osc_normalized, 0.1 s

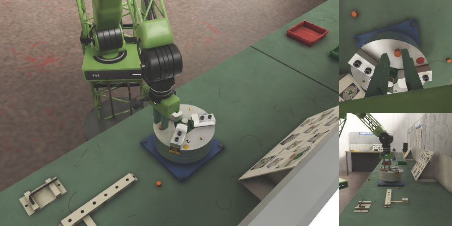R 732 221 132, 2 0 -100, -80 -60 -1, 25. Base. Camera 1359 180 838, -69 7 -72, 8 100 2

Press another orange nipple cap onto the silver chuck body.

[0.141, -0.014, 0.011, 0.000, 0.004, -0.069, 0.42, 0.000, 0.000, 0.000]
